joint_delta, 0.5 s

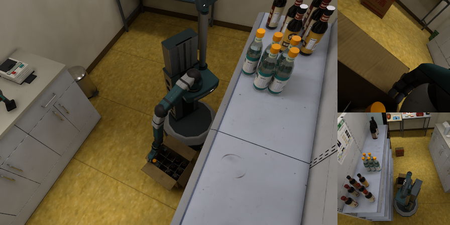R joints 78 97 75 -28 0, 185 -521 298, 0 0 -100, 21 -98 0, 42, tips 15 18 124, 21 76 125, 4 76 125. Torso joints 444. Base. Camera 900 -599 2104, -49 21 -85, 53 84 -10

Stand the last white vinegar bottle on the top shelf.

R503516505442540501t500501500i500500500m500500500 B500500500
